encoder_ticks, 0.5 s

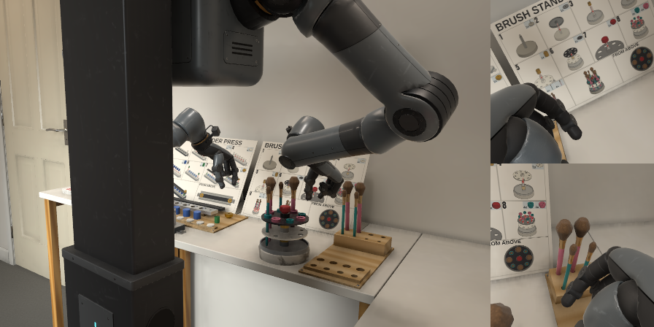R joints 20 47 -73 114 -7 -67 128, 459 -79 975, 15 40 -91, 84 -54 -10, 13, tips 17 26 124, 25 66 125, 6 44 72, -13 40 65. L joints 15 77 -73 121 -10 -38 111, 416 209 976, 0 -26 -97, -99 -10 2, 20, tips 17 -21 123, 26 -71 124, 6 -44 75, -13 -40 67. Torso joints 886. Base. Camera -528 -605 1250, 77 61 -17, 62 -78 1
2279,2587,1220,3346,1969,1280,3509,13,17,26,124,25,66,125,6,44,72,-13,40,65,2222,2924,1221,3430,1937,1619,3310,20,17,-21,123,26,-71,124,6,-44,75,-13,-40,67,886,0,0,2048

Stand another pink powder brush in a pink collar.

2426,2783,1175,3230,2208,1728,3232,13,16,25,124,25,67,125,6,44,75,-13,41,66,2222,2923,1221,3429,1938,1620,3309,20,17,-20,123,25,-70,124,6,-44,74,-13,-40,67,886,0,0,2048
